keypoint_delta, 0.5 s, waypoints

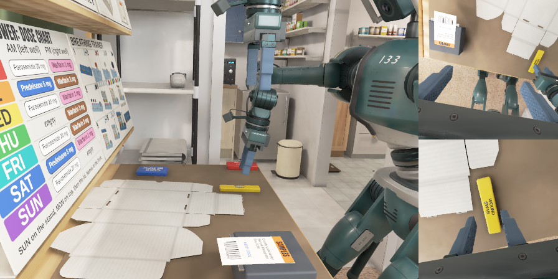R 114 304 890, -20 98 0, -4 -1 100, 40. L 97 39 642, 0 100 0, -7 0 100, 110. Base. Camera 387, 1 24 97, 100 -3 0

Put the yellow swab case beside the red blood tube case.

R492552500501500499500501499 L500500500 B500500500
